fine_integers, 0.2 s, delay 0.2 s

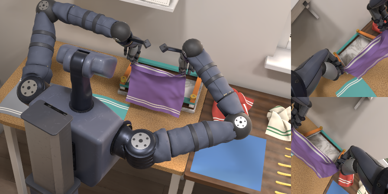R 516 -142 1046, 0 0 -100, 91 42 0, 0, tips 14 44 122, 22 47 125, 5 49 126, -13 47 122, -28 49 109. L 463 53 1046, 0 0 -100, -100 -8 0, 0, tips 16 -34 124, 20 -47 125, 3 -45 125, -12 -47 122, -28 -49 109. Base. Camera -729 -630 2144, 65 33 -69, 52 -85 8
51598,-14194,104623,16841,26512,-18,0,1438,4365,12209,2193,4730,12468,489,4881,12584,-1282,4697,12174,-2767,4884,10905,46332,5323,104572,23111,-21258,-60,0,1594,-3394,12353,2017,-4721,12455,338,-4494,12459,-1248,-4712,12196,-2779,-4863,10897,0,0,0

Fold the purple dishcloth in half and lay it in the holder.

54255,-13386,105778,16847,26492,-8,0,1850,6475,11172,1869,3251,11738,502,3916,12067,-1282,4694,12176,-2774,4924,10927,49011,6079,105546,23115,-21259,-48,0,1826,-5805,11325,1937,-3220,11761,476,-3892,12109,-1248,-4706,12196,-2769,-4860,10898,-3,0,-3
